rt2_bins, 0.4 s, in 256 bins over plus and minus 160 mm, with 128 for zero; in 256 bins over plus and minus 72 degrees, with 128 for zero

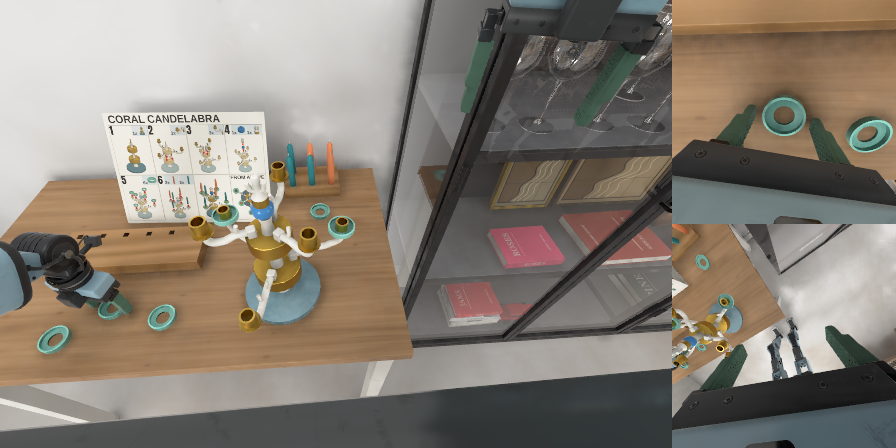R 430 -240 502, 0 -1 -100, -33 -94 1, 110. L 488 488 19, 0 1 -100, -26 -96 -1, 75. Base. Camera 130 -6 667, 65 -5 -75, -8 -100 0

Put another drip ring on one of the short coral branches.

0 128 128 128 128 128 128 0 128 128 124 128 128 128 80 128 128 128
